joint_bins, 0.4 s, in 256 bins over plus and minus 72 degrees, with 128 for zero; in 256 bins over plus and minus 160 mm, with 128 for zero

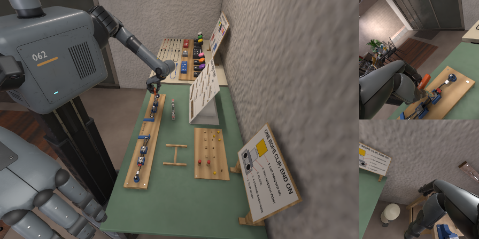R joints 27 50 8 138 55 -115 40, 477 -284 532, 0 0 -100, 100 0 0, 96, tips 17 -13 122, 29 106 123, 6 107 125, -18 107 121. L joints -57 56 11 121 62 -98 -165, 69 496 132, 0 0 -100, 97 23 0, 10, tips 19 -32 124, 25 -62 125, 6 -54 124, -14 -43 57. Torso joints 863. Base. Camera 671 -299 794, -34 65 -68, 88 47 2

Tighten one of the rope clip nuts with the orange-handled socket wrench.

128 128 128 128 128 128 128 255 128 128 128 128 128 128 128 128 128 128 128 128 128 128 128 128 128 128 128 40 129 139 131 128 120 130 128 123 130 128 128 128 128 128 128 128
